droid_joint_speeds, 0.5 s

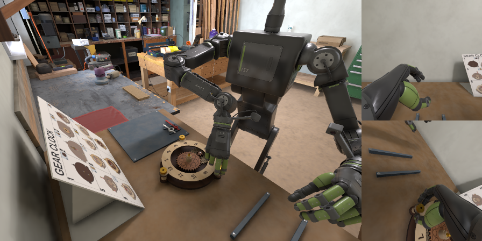R joints 79 11 -98 94 44 -64 68, 483 86 906, -1 -1 -100, 89 46 -1, 31, tips 15 24 124, 24 70 125, 6 70 126, -10 40 65, -22 40 58. L joints 8 36 7 105 63 -34 13, 566 308 1029, 59 -56 -58, -78 -24 -57, 50, tips 15 -15 124, 23 -79 126, 6 -79 125, -10 -41 66, -21 -39 59. Torso joints 460. Base. Camera 886 252 1362, -63 -55 -54, -67 75 2

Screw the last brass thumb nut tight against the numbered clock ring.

[0.15, 0.09, -0.15, -0.33, 1.36, 0.77, -2.21, 0.76, 0.000, 0.010, 0.000, -0.001, -0.010, 0.000, 0.000, -0.010, -0.001, 0.000, 0.000, 0.002, 0.002, -0.002, 0.001, 0.00, 0.00, 0.00, 0.00, 0.00, 0.00, 0.00, 0.48, 0.000, 0.000, 0.000, 0.000, 0.000, 0.000, 0.000, 0.000, 0.000, 0.000, 0.000, 0.000, 0.000, 0.000, 0.000, 0.001, 0.000, 0.000, 0.000]
